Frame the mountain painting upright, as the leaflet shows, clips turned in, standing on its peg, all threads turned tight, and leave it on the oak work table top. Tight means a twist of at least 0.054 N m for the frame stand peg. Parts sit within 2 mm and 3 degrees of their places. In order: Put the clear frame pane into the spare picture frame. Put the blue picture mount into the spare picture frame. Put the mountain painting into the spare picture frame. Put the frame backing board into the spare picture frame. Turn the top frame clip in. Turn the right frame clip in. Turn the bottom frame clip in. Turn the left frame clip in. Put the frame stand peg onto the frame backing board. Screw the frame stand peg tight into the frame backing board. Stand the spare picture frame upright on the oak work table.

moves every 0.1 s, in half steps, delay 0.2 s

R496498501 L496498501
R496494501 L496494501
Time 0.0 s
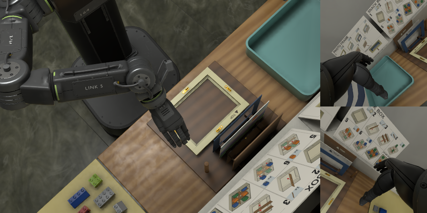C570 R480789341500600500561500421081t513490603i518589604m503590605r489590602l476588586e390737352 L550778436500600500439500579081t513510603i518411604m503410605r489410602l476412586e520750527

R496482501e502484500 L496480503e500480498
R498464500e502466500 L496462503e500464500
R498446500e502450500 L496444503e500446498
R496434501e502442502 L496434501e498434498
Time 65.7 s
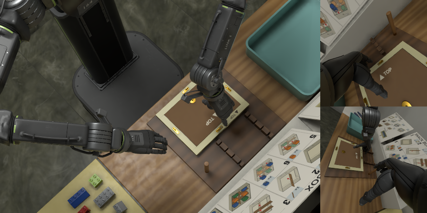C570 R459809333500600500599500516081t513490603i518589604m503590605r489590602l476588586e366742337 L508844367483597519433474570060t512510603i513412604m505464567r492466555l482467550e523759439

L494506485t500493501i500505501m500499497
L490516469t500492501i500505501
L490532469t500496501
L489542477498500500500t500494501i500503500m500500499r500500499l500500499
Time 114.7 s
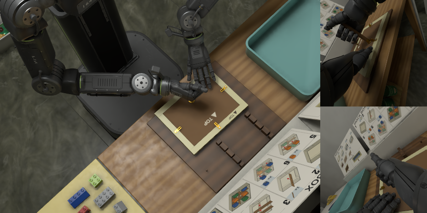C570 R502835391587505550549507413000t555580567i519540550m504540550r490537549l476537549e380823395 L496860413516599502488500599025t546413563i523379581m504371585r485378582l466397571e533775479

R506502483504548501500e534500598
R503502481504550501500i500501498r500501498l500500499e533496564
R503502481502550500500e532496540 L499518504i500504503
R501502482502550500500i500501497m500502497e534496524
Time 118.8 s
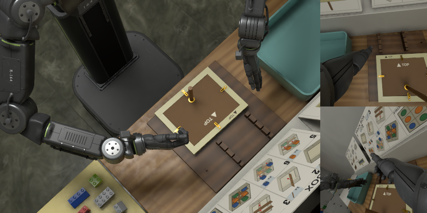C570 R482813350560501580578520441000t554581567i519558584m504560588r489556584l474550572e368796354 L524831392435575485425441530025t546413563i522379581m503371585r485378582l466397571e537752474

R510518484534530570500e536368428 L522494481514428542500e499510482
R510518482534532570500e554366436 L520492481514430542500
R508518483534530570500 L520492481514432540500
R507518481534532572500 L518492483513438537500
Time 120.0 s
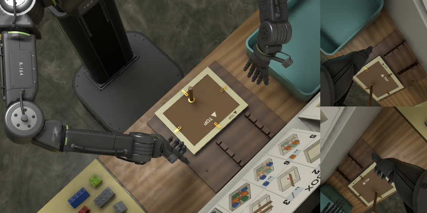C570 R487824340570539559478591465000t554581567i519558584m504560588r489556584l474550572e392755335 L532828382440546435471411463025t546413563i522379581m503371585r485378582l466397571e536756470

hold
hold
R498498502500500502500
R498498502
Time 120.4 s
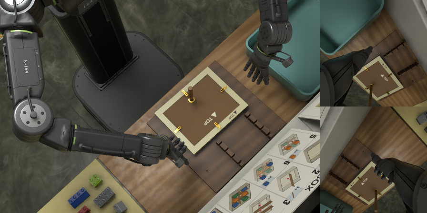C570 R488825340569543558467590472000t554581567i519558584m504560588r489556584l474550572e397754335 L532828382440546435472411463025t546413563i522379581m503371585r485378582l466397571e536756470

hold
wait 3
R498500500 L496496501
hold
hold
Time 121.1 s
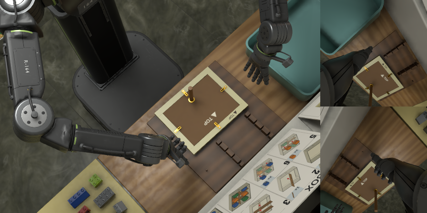C570 R488825340568544558466590472000t554581567i519558584m504560588r489556584l474550572e398754335 L532828382440546435471411463025t546413563i522379581m503371585r485378582l466397571e536756470

L498498502
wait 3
Lt504502501i500502502m500500501
Lt517518511i498509510m500506507r500502502l500500501
Lt517543527i497516515m500516514r501510510l502503504
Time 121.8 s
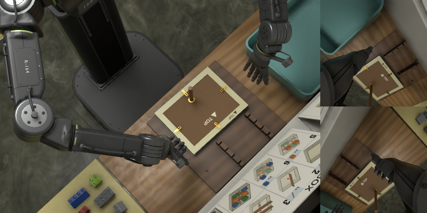C570 R488825340568544558466590472000t554581567i519558584m504560588r489556584l474550572e398754335 L532828382440546435471411463025t546413563i522379581m503371585r485378582l466397571e536756470

Lt497566538i496523518m500528517r503518515l504505506
Lt460578533i497523514m500529513r503521515l508510510
Lt454557518i498516508m500521507r503523512l508510509
Lt462536503m500513502l505508507
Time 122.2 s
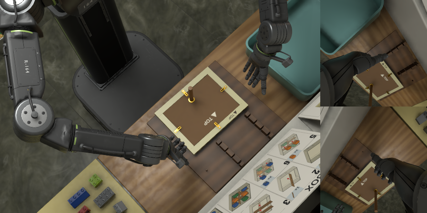C570 R488825340568544558466590472000t554581567i519558584m504560588r489556584l474550572e398754335 L532828382440546435471411463052t560461594i519399599m504392601r487391593l469400576e536756470

Lt482517497
Ll501504503
Rt502497502i500501503 Lt496503499
Rt510480513i499507513m500503504r500501503l500501501
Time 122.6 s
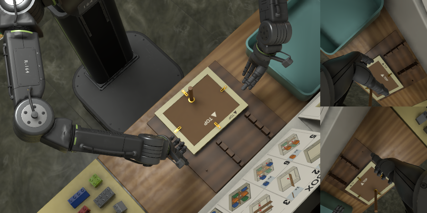C570 R488825340568544558466590472000t554581567i519558584m504560588r489556584l474550572e398754335 L532828382440546435471411463081t515509604i517414605m504410605r489410602l475410584e536756470

Rt504454528i499519520m500513512r500509511l501505509 Lt499500500
Rt480431535i499524517m499522515r500522517l502518516
Rt455428525i499520508m499522511r500528514l502531514
Rr500524507l502530505
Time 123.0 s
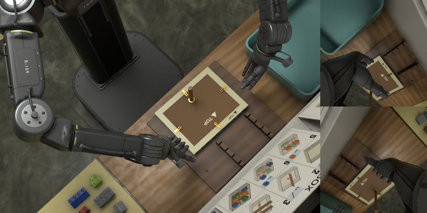C570 R488825340568544558466590472004t563553586i518571601m504568597r489561591l475553578e398754335 L532828382440546435471411463081t513510603i517414605m504410605r489410603l476412586e536756470

Rt470472500i500505500m500508502
Ri500503499m500505501
Rt493495498l500504498
Rt497498499l500502499
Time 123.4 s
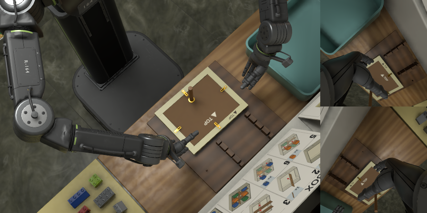C570 R488825340568544558466590472081t517492604i518588605m503587605r489589602l476585587e398754335 L532828382440546435471411463081t513510603i517414605m504410605r489410603l476412586e536756470

R496512503i500503499 L498512500
R495534505500502500500l500501500 L496532501498502500500
R493564509500504500500 L494560499496504499500
R491590511500506500500 L492582497494504499500
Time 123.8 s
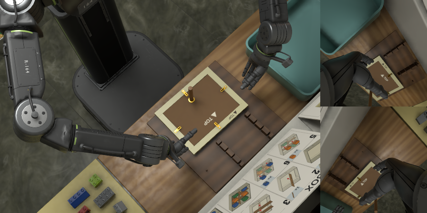C570 R488826340568544558467590472081t513489603i517586605m503589605r489590602l476587586e398754335 L532829382440546435471411463081t513510603i517414605m504410605r489410603l476412586e536756470

R491596511498506498500 L492584497492504499500
R493586511 L492574497
R497562510 L490552497
R502538512500502500500 L489528495
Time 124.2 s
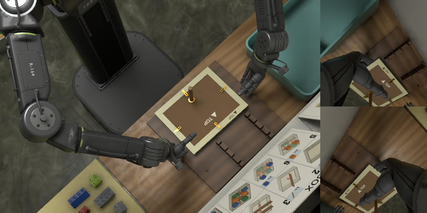C570 R487840341570544557466590473081t513489603i518588605m503589605r489590602l477587586e399761337 L531842382438544435471410467081t513510603i517414605m504410605r489410603l476412586e535764468

R508518513 L487512494500500498500
R510506513e521502503 L487504492
R512500512 L486500490e498498482
R512498512 L486498490
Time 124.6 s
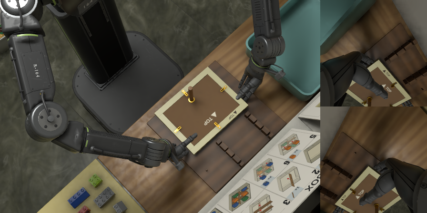C570 R488847343571543556466590473081t513489603i518588605m503589605r489590602l477587586e401767338 L529847381438544435470410468081t513510603i517414605m504410605r489410603l476412586e533768466

R510498511 L486496490
Li501497499m500502501
Rm500497501 Lr500501500
R505500507m500496501 Lm500504502
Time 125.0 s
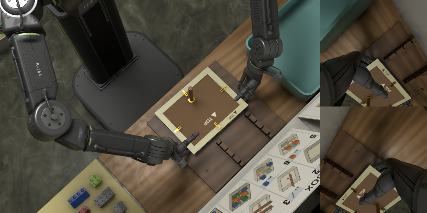C570 R489847344570544556465590472081t513489603i518590604m503593604r489590602l477587586e403766338 L528847380438545435469411468081t513510603i517411604m503408604r489409602l476412586e533767464

Rm500495501 Lm500506502r500502500
Rm500494502 Li500501500r500503500
Rr501499501 Lm500508502
R501496508499500496500m500493502 L492496497496500501500r500503501
R499492508497500494500m500493502 L492492499494500499500m500509503
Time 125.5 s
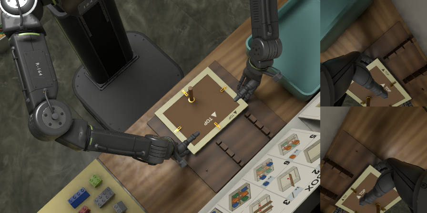C570 R489847344570545555465589472081t513489603i518590604m503593604r489591602l477587586e404765339 L528847379439546436469411467081t513510603i518410604m503406604r489409601l476412586e533767464

R497484510492500489500i500499500m500492502 L490482501489500495500i500501501
R496474513490500485500 L487472506485500492500m500510502
R494466515487500482500i500498500m500491502 L485464508480500489500r500502501
R492460517483500480500m500491502 L483460510478500485500m500511502
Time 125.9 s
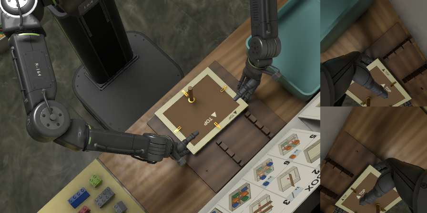C570 R489846344571545554467589469081t513489603i518589604m503592605r490591602l477587586e403764338 L528846380440545435466411469081t513510603i518410604m504407605r489410602l476412586e533766465

R489454522479500477500m500491502r500499500e468462488 L482454513473500482500m499512502
R485446526474500471500i501500500m500491502e460472489 L478448515470500476500
R482442531471498468500e442494492 L472442518466500474500e511466553
R483440535471498466500i501501499e425522496 L469440521464502473500m500511501e507488564
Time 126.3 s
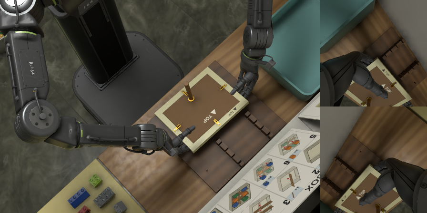C570 R487839346576544548476588459081t513489603i517587605m503590605r490590603l477587586e398758336 L527840382444544429457412480081t513510603i518411604m503409605r489411602l476412586e536761471

R483442535469498464500i500502499r499501500e412556506 L465442521462502473500m501511501e501520579
R485444534469498464500m499491501e407582517 L466444519460502473500e493544584
R484448530466500462500i500502499e409596529 L468448519460502471500i499500500r500501500e485558583
R484452527466500462500e416596538 L470452518460502471500i500501500m501514502r500501500e479564578
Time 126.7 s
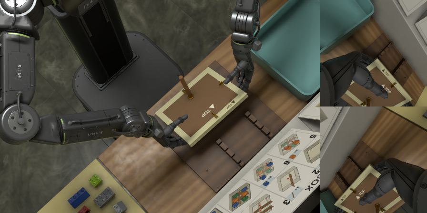C570 R484830350582539542491581443081t513489603i518588605m504591605r490590603l476587586e386759335 L523831385451539422442419496081t513510603i518411604m503408605r489410602l476412586e537758482

R483456525466500462500e425592545 L470456516460502471500e472568573
R483462525466498462500m500488502r501499499e434586550 L472460516460502471500m501515502e463576570
R484466527468498462500e441582553 L472466516460502471500m501515502e455584567
R485472526468498462500m500487502e447580558 L474470518460502471500m501516502e446588564
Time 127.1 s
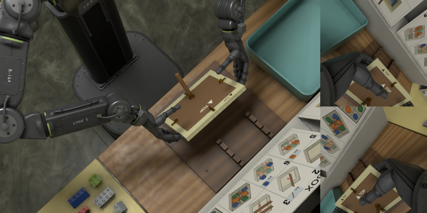C570 R481823354589531534504568427081t513489603i518589604m503592605r489591602l476587586e372774340 L520823389458531415428432511081t513510603i518410604m503408604r490410602l476412586e534767496

R487476526468498462500e452578563 L476476515458502472500i499502501e438590559
R487480526466498462500r500500501e457578571 L478480515460502471500m501517502r500501501e431590554
R489484524466498462500m500486502e460578578 L478484513460502471500e422592547
R491488523466498462500i501501499e466580588 L479486511459502469500i500502500e411594541
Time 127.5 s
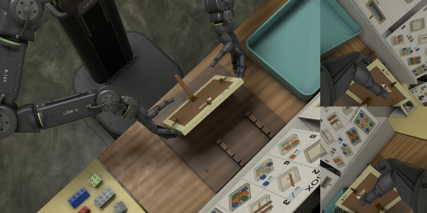C570 R478818356593520529516550415081t513489603i518589604m503592605r490590601l476587586e362786349 L517818392462520410417449524081t513510603i518410604m503408604r489410602l476412586e527780507

R495488521467496464500i501502499m501485502e471584599 L481488509459504469500i500503500m501518502e397598532
R497490519467496464500e480588614 L483490506459504469500e380604523
R498494516467496464500i501503498r499499500e491594639 L484496504462504471500i500504501e356612510
R498496516467496464500m500483502e508600673 L484500504462504471500i500507503m501519503
